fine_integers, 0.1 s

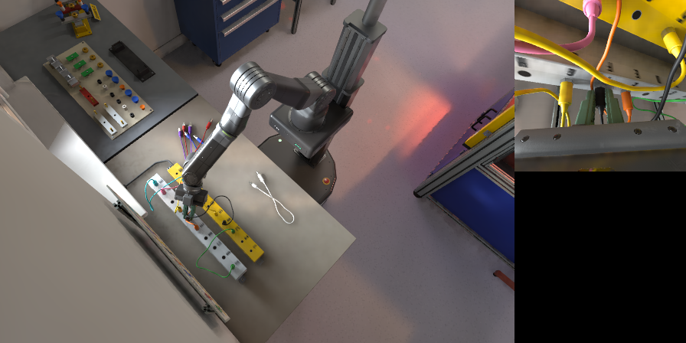R 719 -23 95, 55 31 -77, -49 87 0, 14. Base. Camera 808 355 1302, -31 -25 -92, -71 71 5
71920,-2344,9480,-6237,23849,2272,1421,0,0,0

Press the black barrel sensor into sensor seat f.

71780,-2398,9673,-6219,23797,2336,1,-12,9,2
